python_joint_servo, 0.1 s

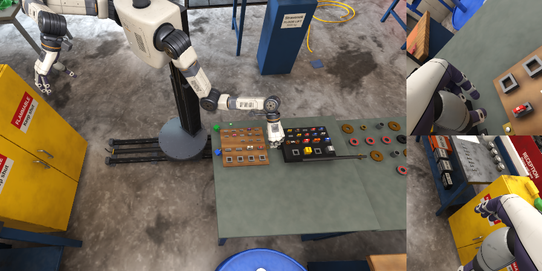R joints 113 18 -84 100 -103 93 -99, 522 19 1381, 0 0 -100, 100 0 0, 96, tips 15 -12 123, 21 106 124, 4 106 125, -13 107 122, -28 104 102. L joints -8 22 115 85 33 -85 -65, -32 743 979, -4 13 -99, -68 -73 -6, 7, tips 15 -31 125, 16 -62 125, 7 -44 75, -10 -40 66, -21 -39 60. Torso joints 892. Base. Camera 584 880 2019, -35 -36 -86, -67 74 -4
right.servo_j([1.974, 0.308, -1.475, 1.746, -1.794, 1.631, -1.720])
right.gripper.move(0.096)
right.move_thumb(0.015, -0.012, 0.123)
right.move_index(0.021, 0.106, 0.124)
right.move_middle(0.004, 0.106, 0.125)
right.move_ring(-0.013, 0.107, 0.122)
right.move_little(-0.028, 0.104, 0.102)
left.servo_j([-0.143, 0.378, 2.006, 1.483, 0.571, -1.476, -1.134])
left.gripper.move(0.007)
left.move_thumb(0.015, -0.031, 0.125)
left.move_index(0.016, -0.062, 0.125)
left.move_middle(0.007, -0.044, 0.075)
left.move_ring(-0.010, -0.040, 0.066)
left.move_little(-0.021, -0.039, 0.060)
torso.move(0.892)
base.move(0.000, 0.000, 0.000)

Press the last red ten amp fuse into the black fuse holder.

right.servo_j([1.974, 0.308, -1.475, 1.747, -1.795, 1.631, -1.719])
left.servo_j([-0.294, 0.310, 1.873, 1.484, 0.746, -1.372, -1.008])
left.gripper.move(0.006)
left.move_middle(0.007, -0.044, 0.074)
left.move_little(-0.021, -0.039, 0.059)
